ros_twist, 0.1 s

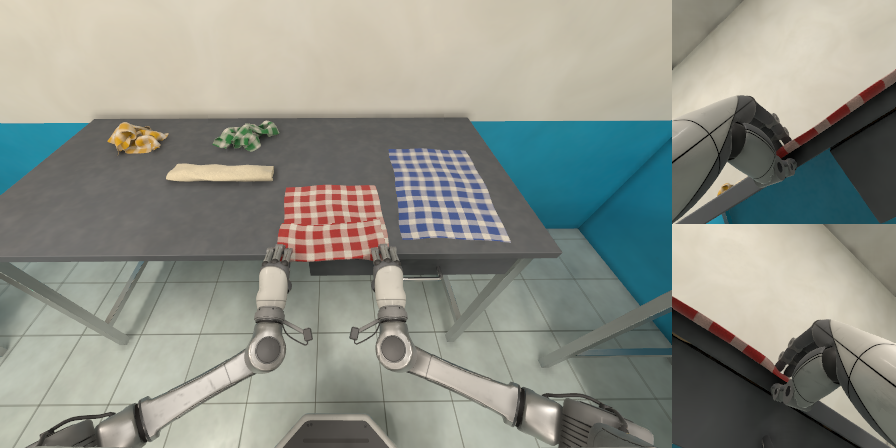R 538 -109 797, 89 0 -46, 46 0 89, 18, tips 16 35 134, 25 68 135, 7 69 135, -11 68 131. L 536 131 796, 88 0 -47, -47 0 -88, 17, tips 16 -36 133, 25 -69 135, 7 -70 135, -11 -67 132. Base. Head 0 48. Camera 131 0 1387, 67 0 -74, 0 -100 0

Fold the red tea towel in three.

right_twist: {linear: {x: 0.000, y: 0.000, z: 0.000}, angular: {x: 0.00, y: 0.00, z: 0.00}}
right_gripper: {position: 0.014}
right_thumb: {thumb_x: -0.001, thumb_y: -0.107, thumb_z: 0.032}
right_index: {index_x: 0.013, index_y: 0.071, index_z: 0.030}
right_middle: {middle_x: 0.000, middle_y: 0.031, middle_z: 0.013}
right_ring: {ring_x: 0.000, ring_y: 0.057, ring_z: -0.004}
left_twist: {linear: {x: 0.000, y: 0.000, z: 0.000}, angular: {x: 0.00, y: 0.00, z: 0.00}}
left_gripper: {position: 0.000}
left_thumb: {thumb_x: 0.004, thumb_y: -0.010, thumb_z: -0.005}
left_index: {index_x: -0.002, index_y: 0.014, index_z: -0.004}
left_middle: {middle_x: 0.000, middle_y: 0.000, middle_z: 0.000}
left_ring: {ring_x: 0.000, ring_y: 0.013, ring_z: 0.002}
cmd_vel: {linear: {x: 0.000, y: 0.000}, angular: {z: 0.00}}
head: {pan: 0.00, tilt: 0.00}
